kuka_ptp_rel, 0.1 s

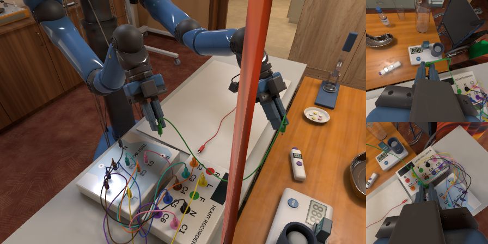R joints -14 57 84 -7 -106 9, 746 -73 250, 57 3 -82, 3 -100 -1, 12. L joints -3 78 33 -7 -68 11, 904 200 256, 68 8 -73, 14 -99 2, 12. Torso joints 532. Base. Camera 1198 -243 677, -66 36 -66, 49 87 -1

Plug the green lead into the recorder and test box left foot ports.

R: PTP_REL {A1 0.04, A2 -0.04, A3 0.14, A4 0.04, A5 -0.07, A6 -0.02}
R: GRIP(0.0)
L: PTP_REL {A1 -0.04, A2 -0.11, A3 0.30, A4 -0.04, A5 -0.18, A6 0.01}
L: GRIP(0.0)
SET_base({forward -3.7, left -3.7, turn_left -3.17})
